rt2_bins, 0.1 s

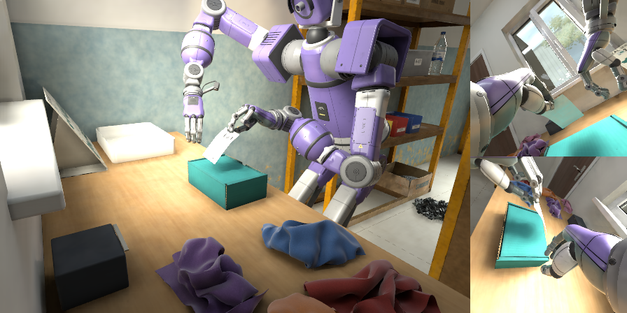R 456 -153 884, 1 0 -100, 46 89 0, 22, tips 15 28 124, 21 65 125, 4 66 125, -12 66 122. L 402 -20 932, 85 4 -53, -53 -3 -85, 0, tips 15 -43 124, 20 -53 124, 8 -52 125, -10 -43 56. Base. Camera 870 729 1155, -51 -80 -33, -85 53 2

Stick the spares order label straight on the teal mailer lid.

0 128 128 128 128 128 128 196 128 128 128 128 128 128 128 128 128 128 128 128 128 128 125 128 128 128 255 128 128 128 128 128 128 128 128 128 128 128 128 128 128 128
